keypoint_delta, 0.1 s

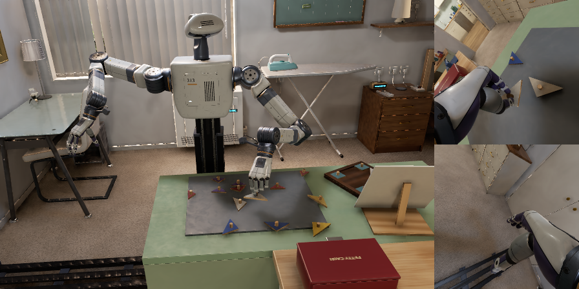R -619 663 1454, 0 100 0, -67 0 -74, 96, tips 15 -12 123, 21 106 124, 4 106 125, -13 107 122, -28 104 102. L 118 750 1184, 1 100 -1, 42 0 91, 1, tips 15 -35 124, 16 -58 125, 7 -44 71, -10 -40 63, -22 -39 57. Base. Camera 1684, -2 42 91, 100 4 0

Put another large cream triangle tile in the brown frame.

R500500500500500499500500499 L558501510501499494501499504t500497499i500503499m500500500r500500501l500500500 B500500500
